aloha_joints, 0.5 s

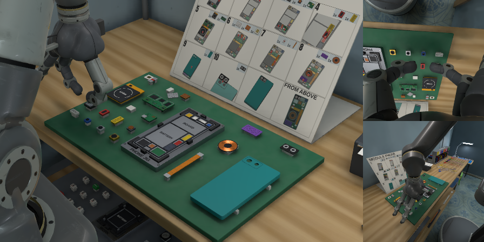R joints -25 34 29 107 -37 52 -43, 409 390 82, 0 0 -100, -10 99 0, 26, tips 0 -26 158, 30 125 157, 0 23 160, -30 125 157. Torso joints 777. Base. Camera -72 -533 692, 52 65 -55, 77 -63 -2
[-0.437, 0.593, 0.505, 1.874, -0.637, 0.906, -0.751, 0.17, 0.000, -0.026, 0.158, 0.030, 0.125, 0.157, 0.000, 0.023, 0.160, -0.030, 0.125, 0.157, 0.777, 0.000, 0.000, 0.000]

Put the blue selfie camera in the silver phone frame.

[-0.461, 0.644, 0.478, 1.883, -0.655, 0.839, -0.700, 0.12, 0.000, -0.024, 0.158, 0.030, 0.124, 0.157, 0.000, 0.019, 0.160, -0.030, 0.124, 0.157, 0.777, 0.000, 0.000, 0.000]
